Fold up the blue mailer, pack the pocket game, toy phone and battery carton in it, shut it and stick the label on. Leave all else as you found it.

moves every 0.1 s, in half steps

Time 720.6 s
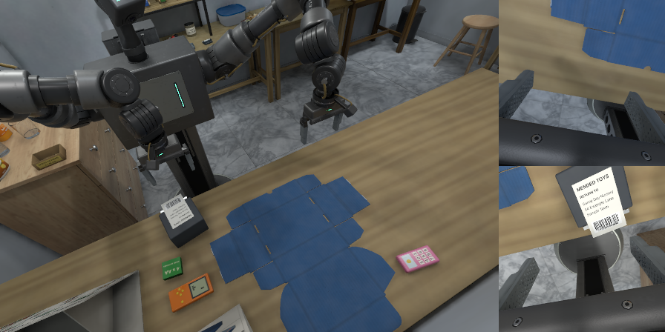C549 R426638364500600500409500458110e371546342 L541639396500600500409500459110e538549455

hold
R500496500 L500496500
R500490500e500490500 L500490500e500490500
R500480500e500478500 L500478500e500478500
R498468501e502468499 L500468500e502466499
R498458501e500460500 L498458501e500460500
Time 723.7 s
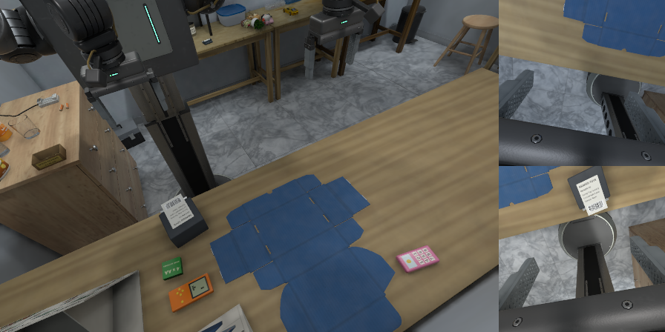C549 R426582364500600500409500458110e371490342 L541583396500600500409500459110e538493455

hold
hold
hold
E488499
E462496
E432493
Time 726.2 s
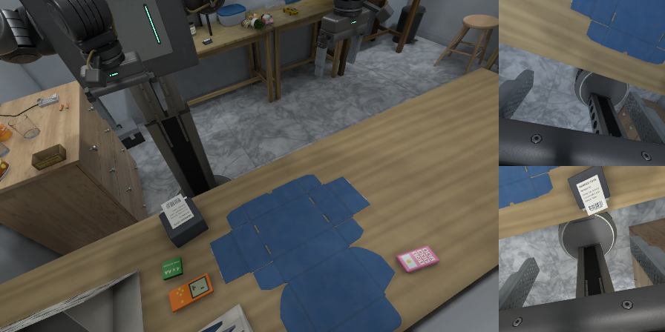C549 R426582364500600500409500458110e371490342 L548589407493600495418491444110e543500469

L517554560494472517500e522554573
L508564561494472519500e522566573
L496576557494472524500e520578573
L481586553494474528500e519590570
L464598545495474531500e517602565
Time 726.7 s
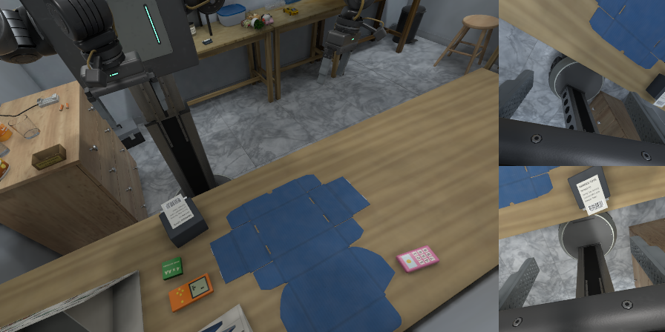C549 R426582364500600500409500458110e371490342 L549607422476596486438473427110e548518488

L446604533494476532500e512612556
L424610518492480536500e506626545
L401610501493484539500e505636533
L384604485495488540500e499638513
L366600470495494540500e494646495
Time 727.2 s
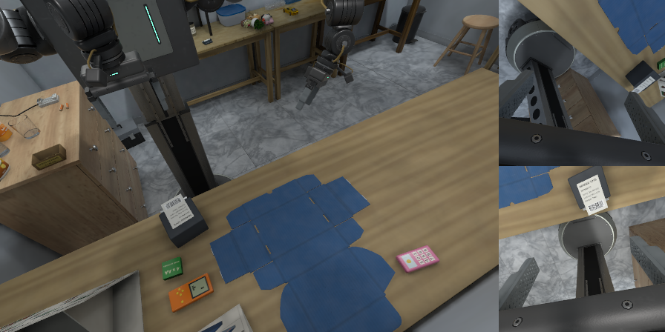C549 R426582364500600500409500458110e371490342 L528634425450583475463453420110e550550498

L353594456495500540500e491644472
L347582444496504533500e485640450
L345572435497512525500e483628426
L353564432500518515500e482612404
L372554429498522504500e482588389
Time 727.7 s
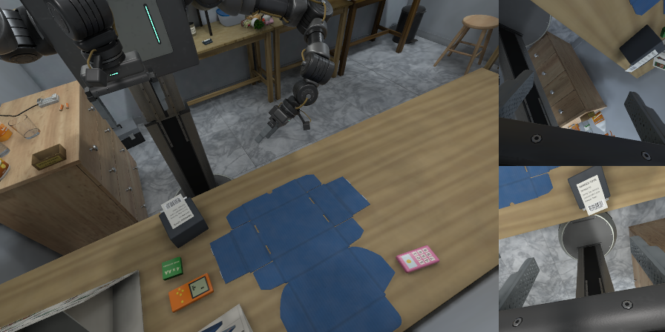C549 R426582364500600500409500458110e371490342 L490655411428566478471442423110e546585483

L390544433498526495500e482566380
L405538438497530488500e481546373
L421534442496532480500e480526368
L432530445492534474500e477510367
L448524450492534470500e476494368
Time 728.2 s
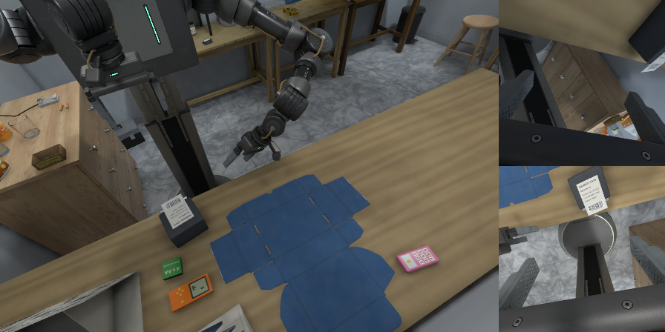C549 R426582364500600500409500458110e371490342 L466665395433574494445445437110e541596451

L462520452491534467500e472480371
L477516454490534465500e472468378
L490512454488532464500e469460385
L503508453487530461500e467454393
L516504455487528461500e467448404
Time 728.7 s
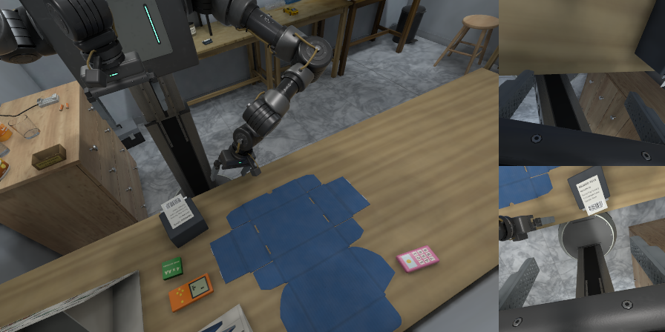C549 R426582364500600500409500458110e371490342 L461669383458591502416462462110e533588420

L523500453486528463500e466446415
L529496456487524466500e467446426
L530492457488522468500e468448435
L533490460487518470500e470450445
L532488464488516473500e474456455
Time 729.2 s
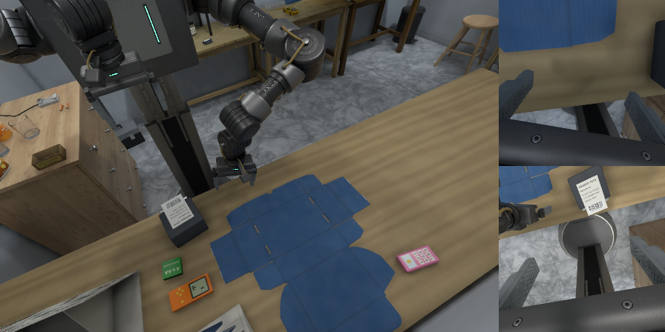C549 R426582364500600500409500458110e371490342 L468668371487599497402486484110e525575402

L527488468490512478500e475462463
L520488474492508483500e480470471
L517490481495506487500
L510494492
L504498495499502497500
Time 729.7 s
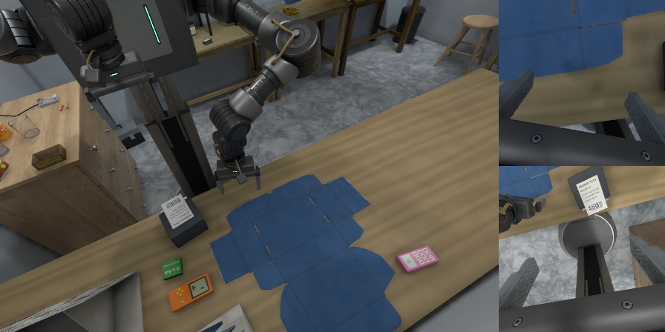C549 R426582364500600500409500458110e371490342 L473666366500600492400499492110e521568396

hold
hold
hold
B500500501
B500500506
B500500514
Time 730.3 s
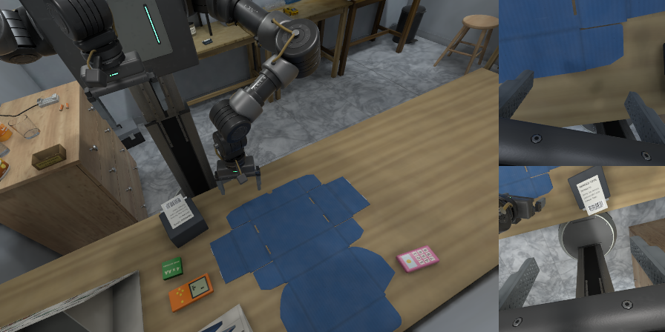C549 R426582364500600500409500458110e372490342 L474666366501600491400500492110e522568396

B500500523
R503500504 L503500504 B500500530
B500500537
B500500544
R502500501 B500500550
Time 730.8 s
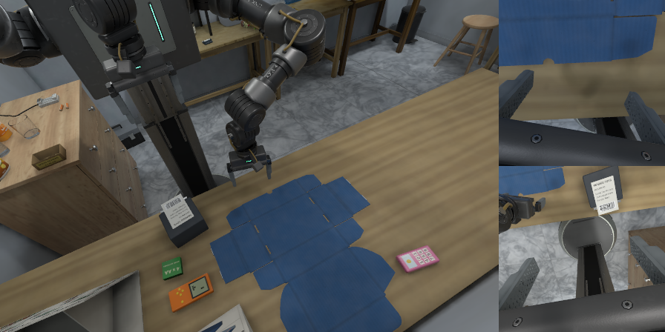C549 R437582369500600500415500447110e386490340 L484666376502600491402500480110e528568412

B500500556
L502500501 B500500561
B500500568
B500500572
B500500575
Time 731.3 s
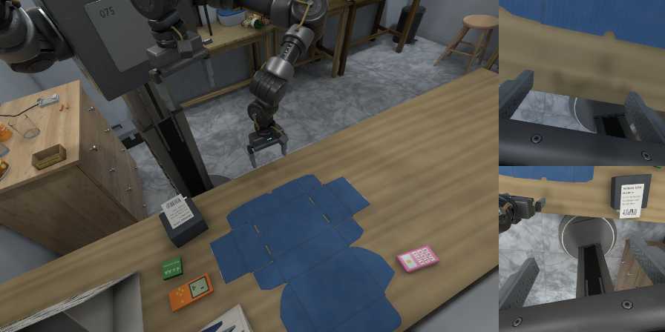C549 R457582381500600500430500429110e413490342 L501666400504600492410500457110e534568445

B500500578
L499498501 B500500581
B500500583
B500500584
B500500585
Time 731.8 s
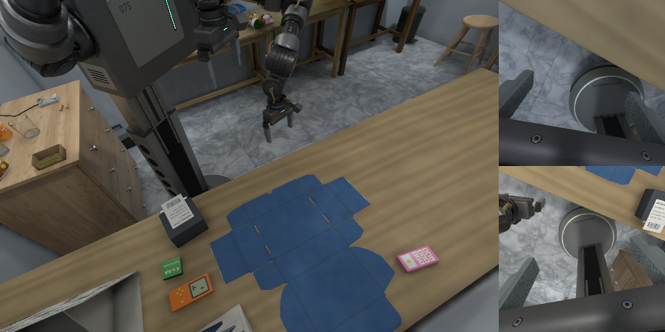C549 R476582403500600500455500411110e446490352 L512666434506600493427500432110e531568488

B500500585
B500500582
R498498501 B500500581
B500500579
B500500574
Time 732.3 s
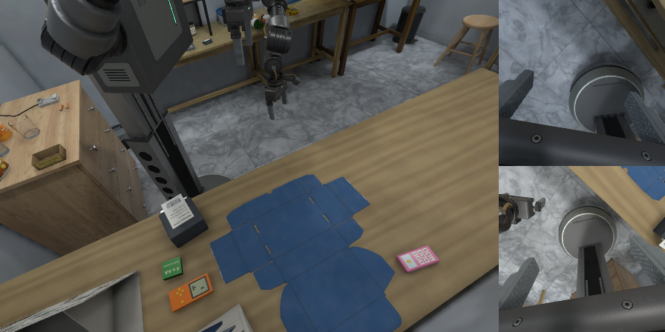C549 R488582431500600500484500401110e475490373 L513666471507600495451500413110e514568528

B500500571
B500500567
B500500562
B500500555
L500500498 B500500549
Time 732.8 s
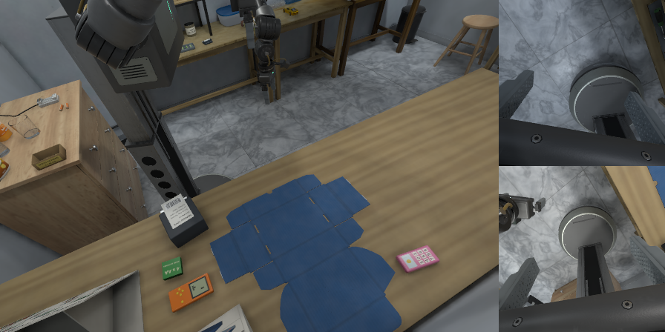C549 R491582454500600500508500400110e492490395 L505666499508600497473500404110e493568555

B500500543
R500500496 B500500536
B500500529
B500500521
L500500498 B500500513
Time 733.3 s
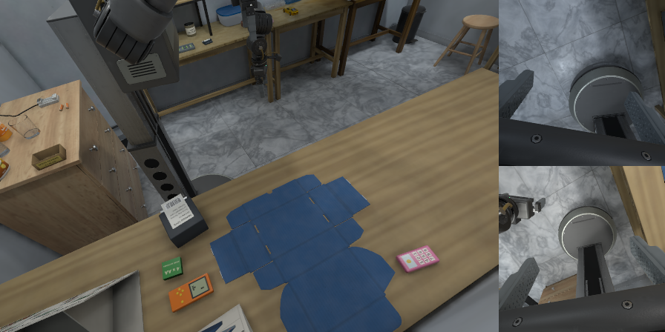C549 R490582466500600500521500402110e499490408 L499666513509600498486500401110e480568566

L501500496 B500500506
hold
L500498498
R500500498
hold
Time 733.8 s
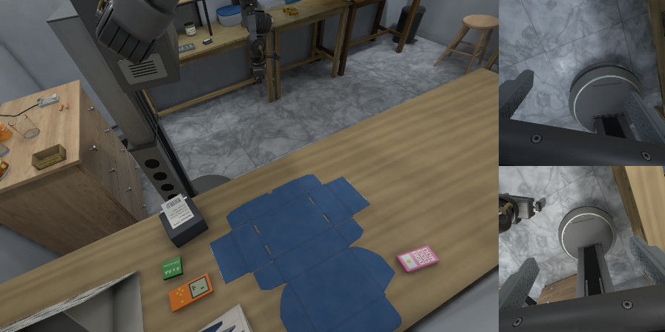C549 R490582467500600500522500402110e500490409 L499666514509600499487500401110e479568567

hold
hold
B506500500
B516500499
B528500497
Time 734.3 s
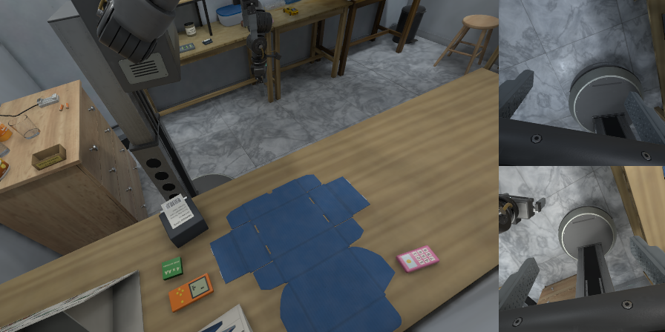C549 R492581467500600500522500402110e503490409 L501665514509600499487500401110e482568567

B539500496
B549500496
B557500495
B561500494
B564500494
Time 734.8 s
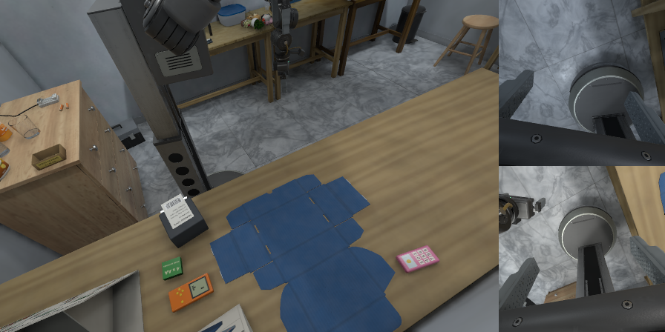C549 R520582472500600500520500402110e528490413 L529666518509600499485500401110e510568572

B563500494
B561500494
B556500495
B549500495
B539500496
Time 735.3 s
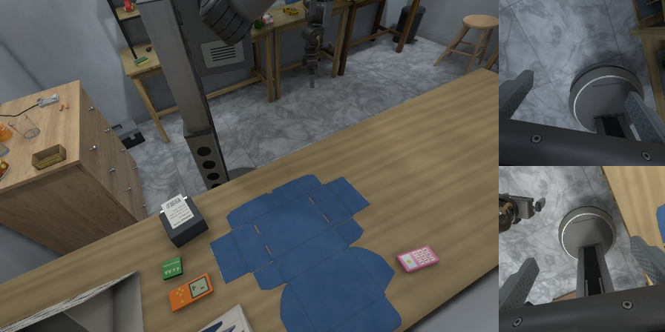C549 R552582476500600500518500402110e558490417 L561666522508600498483500401110e543568576

B528500497
B516500499
B505500498
B500500494
B499500487
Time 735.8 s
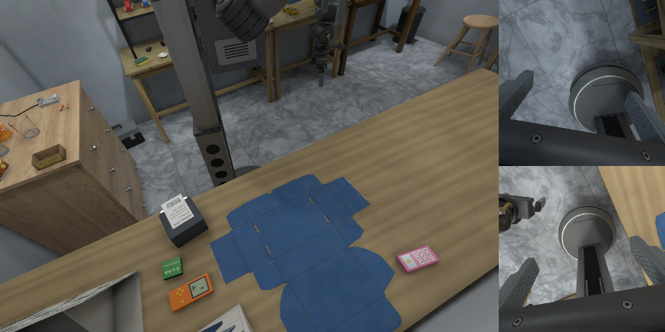C549 R559582476500600500517500402110e565490417 L569666522508600498482500402110e552568576

B500500479
B500500470
L505502497 B500500462
R500500496 B500500455
B500500448
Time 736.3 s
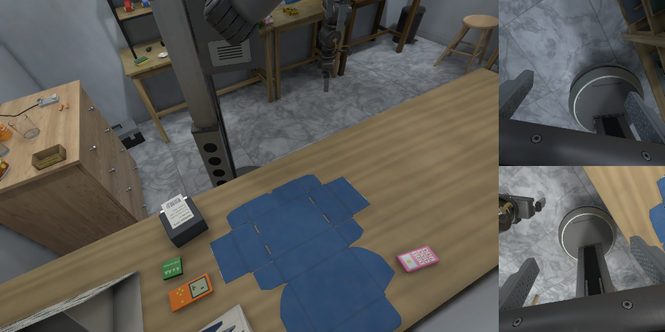C549 R559582464500600500505500400110e558490405 L575666509508600497470500405110e564568564

B500500441
B500500436
B500500432
L500500498 B500500427
B500500422
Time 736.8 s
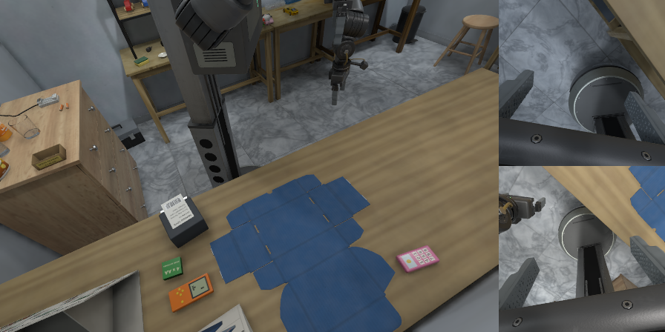C549 R555582441500600500481500402110e540490383 L581666480507600495448500415110e585568536

B500500420
B500500417
R497500499 B500500417
B500500416
B500500418
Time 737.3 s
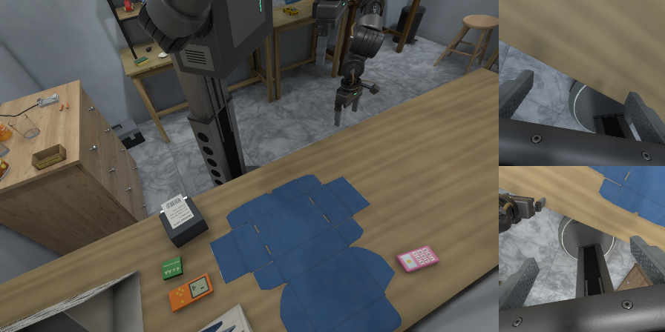C549 R542582413500600500452500412110e510490364 L579666443505600493424500435110e599568496

B500500417
L500498500 B500500418
B500500421
B500500425
B500500429
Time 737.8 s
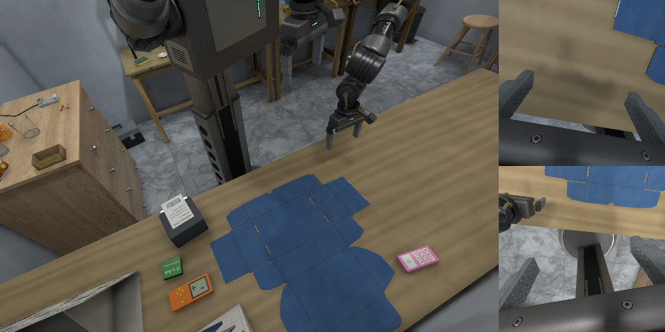C549 R522582392500600500428500431110e477490354 L566666409503600492408500460110e601568454

B500500434
B501500440
B501500446
B500500451
L502500501 B500500458
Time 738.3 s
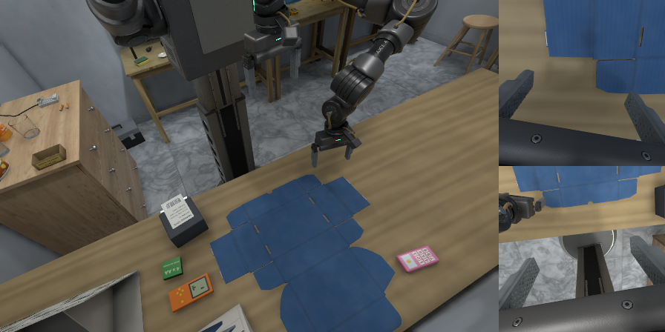C549 R504582381500600500414500448110e452490354 L551666388502600492402500481110e595568424

L501500503 B500500466
B500500474
R504498502 B500500482
L503500504 B500500491
hold
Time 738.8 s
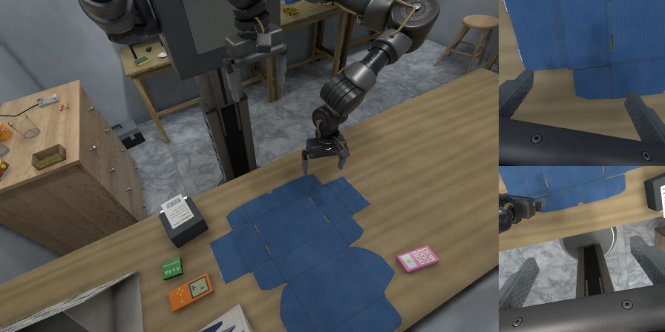C549 R496582378500600500410500456110e442490355 L543666381501600491401500490110e591568412

hold
hold
hold
hold
R493524492500544500497 L488532506505480504495
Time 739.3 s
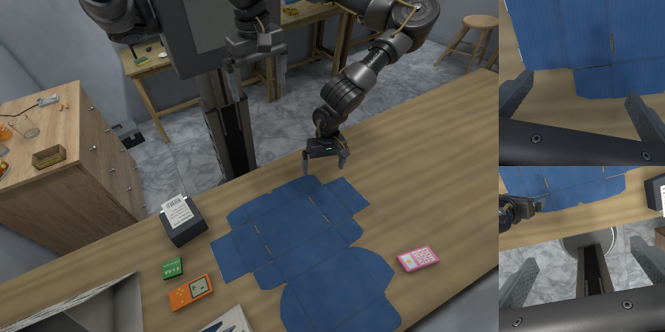C549 R496582378500600500410500456110e442490355 L544666381501600491401500490110e591568413

R488548488500588500500 L479566512508460506490
R485564484501608498500 L472584516509452509500
R485562481501608498500 L472578513509454509500
R482562482503610499500e499548470 L482550509506470505500
R483560485502610501500
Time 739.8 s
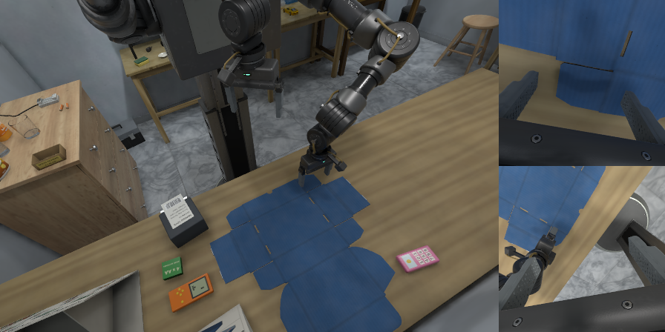C549 R493596374500600501409500541107e442502347 L538683384496600498410496456100e585583414

R484560488500610500500
R485562486500612500500 L499500502
R484562483500612500500
R485560481503610499495e493548479
R484562483503610499500e491552478
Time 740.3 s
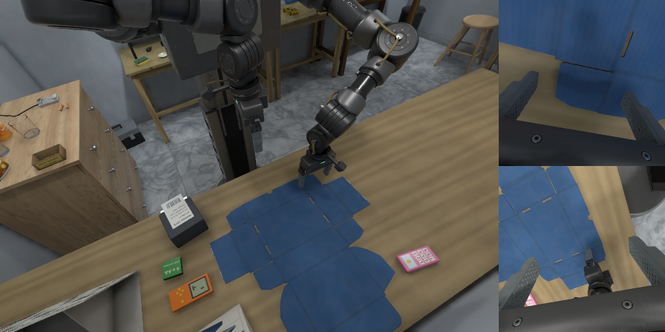C549 R489612370501600501483499599107e441515340 L538683384496600498410496456100e585583414

R484560483500610500500e493554479
R483560485500610500500e492558480
R485560484502610501500e489558481
R485562484502610501500e488556483
R484562483502610501500
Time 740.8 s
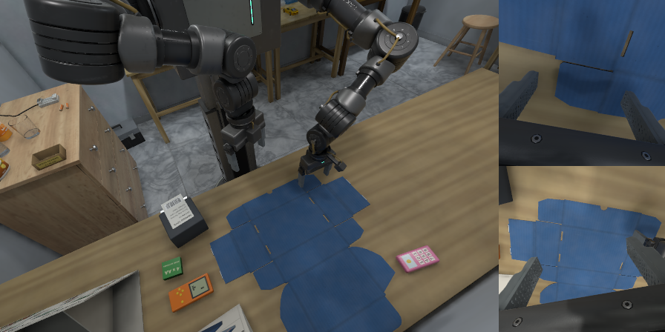C549 R485627366501600501572498569102e439530335 L538683384496600498410496456100e585583414

R483562485503612499500
R484560483503612499500
R484562483502612501500
R484562483502612501500e481556493
R485562484502612501500
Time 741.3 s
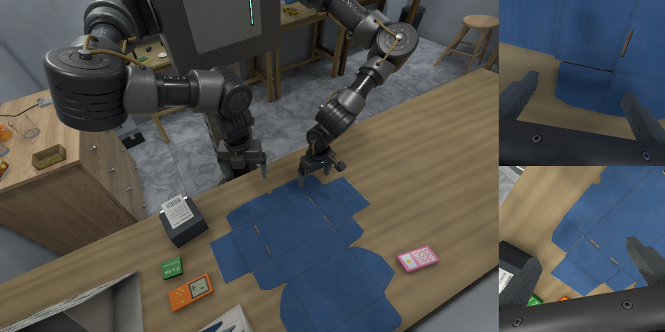C549 R481643361502600502597498478102e434546332 L538683384496600498410496456100e585583414

R485560484502610501500
R483560485504608502500
R485558486504604502500
R489536490502568501500e482534500
R497514496e496508500
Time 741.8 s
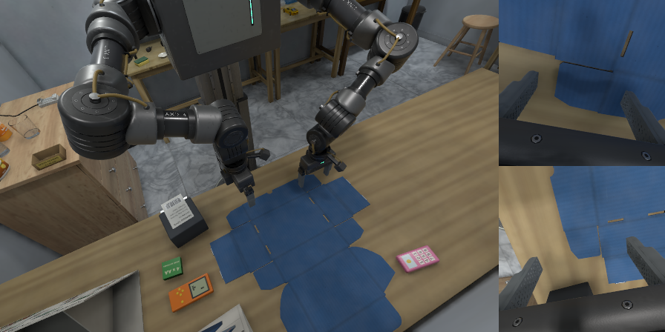C549 R477658358502600502545501411102e428560332 L538683384496600498410496456100e585583414

hold
L501500503
hold
hold
hold
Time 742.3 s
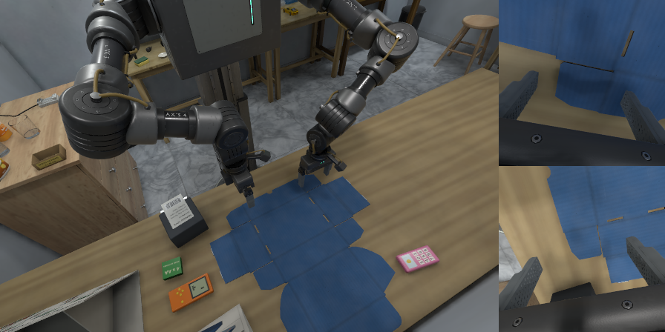C549 R477658358502600502544501410102e428559332 L538683384496600498410496456100e585583414

R497500501 L498498499
hold
L498500499
hold
L500500500
hold
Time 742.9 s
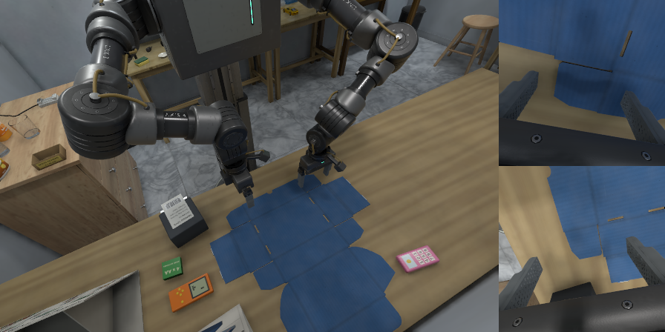C549 R477658358503600502544501410102e428559332 L538683384496600498410496456100e585583414

R497512496500524500497
R491536491502566501497
R485554486504598500500
R482562482504610500500e468556507
R483562481502610501500e471554508
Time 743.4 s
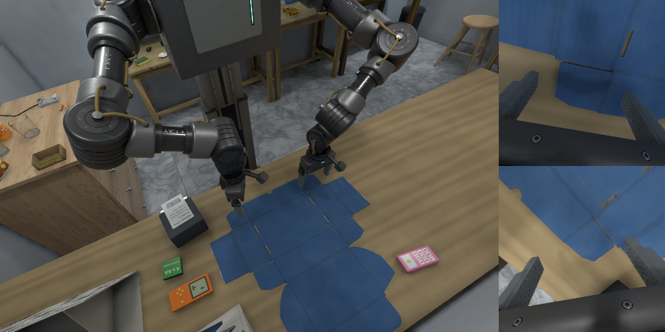C549 R475667355503600503487503401099e423569332 L538683384496600498410496456100e585583414

R484560483502608501500e472554511
R485562486504610500500e471558515
R485562484504612500500
R486548487502588501500
R492524494500544500500
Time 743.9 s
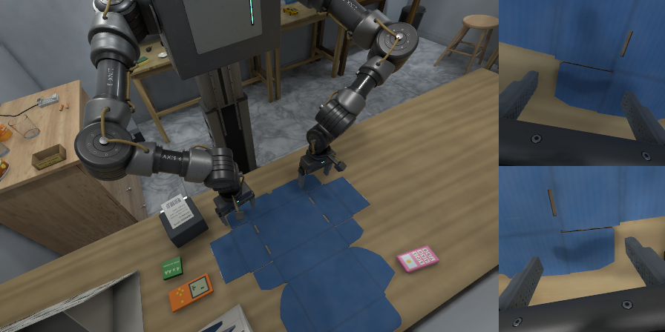C549 R471682351504600502413504451099e417583336 L538683384496600498410496456100e585583414

hold
hold
R502498501
hold
hold
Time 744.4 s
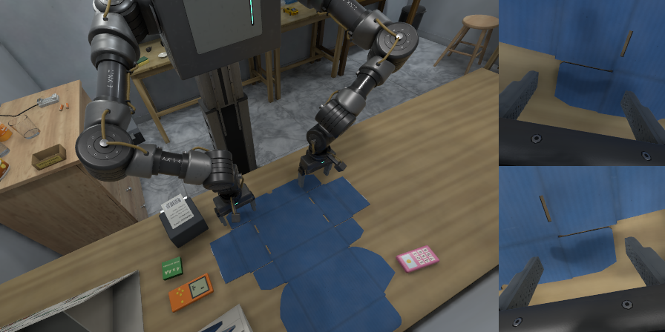C549 R471683351504600502410504456099e416583336 L538683384496600498410496456100e585583414

R496522505 L490522502e488510497
R493540510 L482542505e479524497
R494538508 L484538506
R499520502 L495520502
R500512500 L500512500
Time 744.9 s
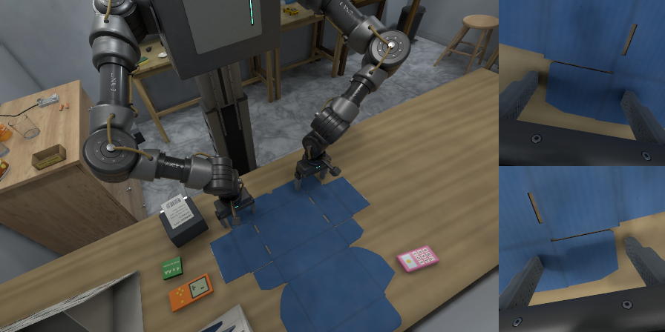C549 R470689352504600502410504456099e416587338 L535689384496600498410496456100e582587414

R499512502 L502512501
R500510500 L500508500
R500508500 L500508500
hold
hold
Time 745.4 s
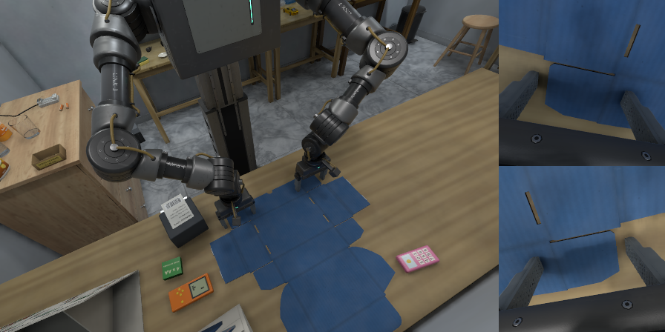C549 R470691352503600501411503455099e417588339 L535691385497600498410497456100e581588413

R507504503 L493504497
R514500509 L483500494
R519500511 L479500492
R517500511 L485500495
R515500520 L495500511
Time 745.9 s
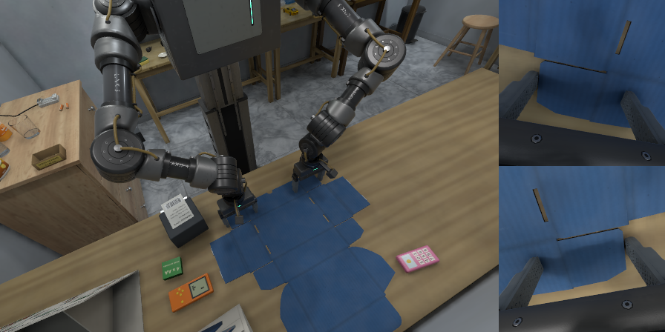C549 R472691353503600501411503455100e419589339 L533690384497600498410497456101e579588412

R512500535 L501500530
R513500546e513508506 L505500540
R515500547 L504500542
R513500546 L504500542
R512500544 L501500538
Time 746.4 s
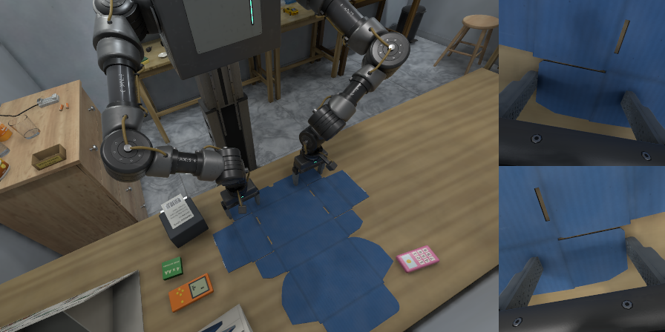C549 R474691362503600501411503455100e422591341 L534690392497600498410497456101e584589417

R510500529 L499500524
hold
R507496508 L495496502e502494496
R508490506504500495490 L496492500498498504489
R505478503506500492500 L496478498496498509500
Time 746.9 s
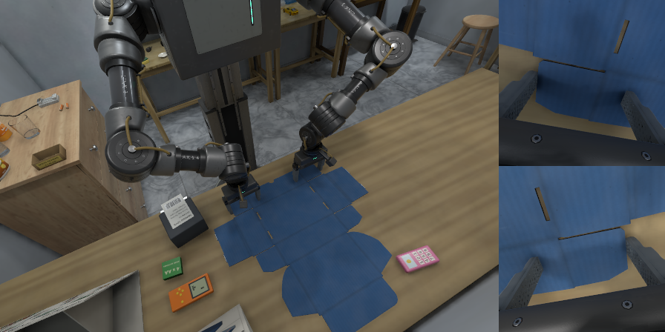C549 R474690366503600501411503455100e423592341 L535690396497600498410496456101e586589418

R504466502507500486472 L498466499493500514471
R505454503510500478500 L495454497490500520500
R516448508513500473474 L484448492488500525466
R523452511514500471500e441478489 L473450487486500529500
R532460516514500471478e449486495 L462460482485500531477
